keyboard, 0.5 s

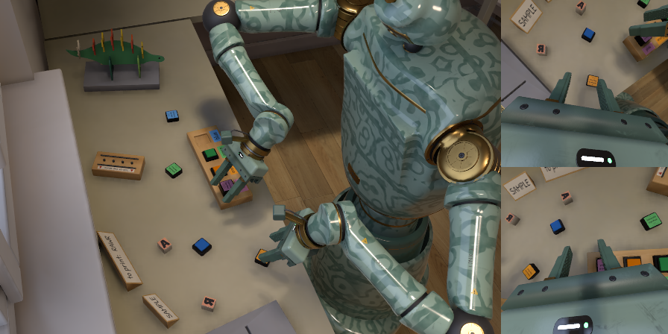R -1 1063 821, -53 79 -32, -52 0 86, 49. L 108 1029 644, -53 82 23, 42 2 91, 49. Base. Camera 1147, 5 76 64, 100 -6 0

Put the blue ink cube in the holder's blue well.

R> a30 f30 s89 i1 q14 l1
